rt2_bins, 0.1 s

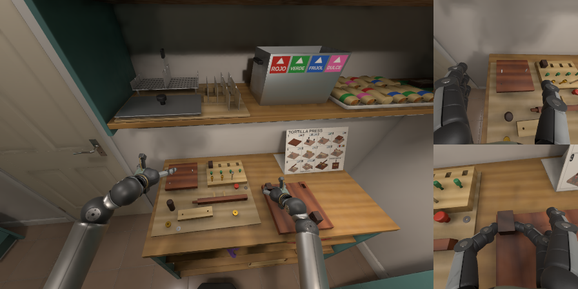R 586 -300 76, 77 7 -63, 9 -100 -1, 22, tips 0 -20 144, 23 77 145, 0 20 146, -23 81 144. L 556 270 276, 82 1 -57, 1 -100 0, 126, tips 0 76 145, 23 -74 147, 0 -74 147, -23 -74 147. Base. Head 0 41. Camera 134 1 797, 75 0 -66, 0 -100 0

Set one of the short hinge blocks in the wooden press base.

0 127 128 126 128 128 128 239 128 128 128 128 128 128 128 128 128 128 128 128 128 128 128 128 128 128 0 128 128 128 128 128 128 128 128 128 128 128 128 128 128 128 128 128
